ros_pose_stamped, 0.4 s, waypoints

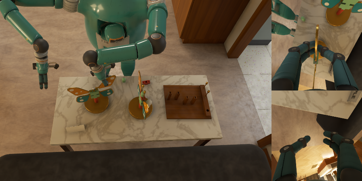R 429 -358 153, 41 -12 -91, 86 40 33, 35, tips 0 -26 145, 12 26 147, -12 25 147. L 417 -2 225, -15 20 -97, 92 38 -6, 0, tips 0 7 145, 12 -8 146, -12 -8 146. Base. Camera 1024 142 1193, -50 2 -86, -7 100 6
right_pose: {position: {x: 0.4292, y: -0.3579, z: 0.1528}, orientation: {x: 0.544, y: 0.810, z: 0.064, w: 0.207}}
right_gripper: {position: 0.0346}
right_thumb: {thumb_x: 0.0000, thumb_y: -0.0260, thumb_z: 0.1451}
right_index: {index_x: 0.0115, index_y: 0.0259, index_z: 0.1467}
right_middle: {middle_x: -0.0115, middle_y: 0.0255, middle_z: 0.1469}
left_pose: {position: {x: 0.4174, y: -0.0017, z: 0.2251}, orientation: {x: -0.554, y: -0.823, z: -0.043, w: 0.117}}
left_gripper: {position: 0.0000}
left_thumb: {thumb_x: 0.0000, thumb_y: 0.0074, thumb_z: 0.1449}
left_index: {index_x: 0.0115, index_y: -0.0078, index_z: 0.1462}
left_middle: {middle_x: -0.0115, middle_y: -0.0081, middle_z: 0.1462}
base: {forward: 0.0000, left: 0.0000, turn_left: 0.000}

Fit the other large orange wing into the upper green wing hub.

right_pose: {position: {x: 0.4291, y: -0.3581, z: 0.1533}, orientation: {x: 0.544, y: 0.810, z: 0.064, w: 0.208}}
right_gripper: {position: 0.0347}
right_thumb: {thumb_x: 0.0000, thumb_y: -0.0261, thumb_z: 0.1450}
right_index: {index_x: 0.0115, index_y: 0.0260, index_z: 0.1466}
right_middle: {middle_x: -0.0115, middle_y: 0.0258, middle_z: 0.1469}
left_pose: {position: {x: 0.4146, y: -0.0032, z: 0.2073}, orientation: {x: -0.542, y: -0.831, z: -0.041, w: 0.119}}
left_thumb: {thumb_x: 0.0000, thumb_y: -0.0104, thumb_z: 0.1358}
left_index: {index_x: 0.0115, index_y: 0.0058, index_z: 0.1397}
left_middle: {middle_x: -0.0115, middle_y: 0.0055, middle_z: 0.1395}
base: {forward: -0.0001, left: 0.0001, turn_left: 0.000}
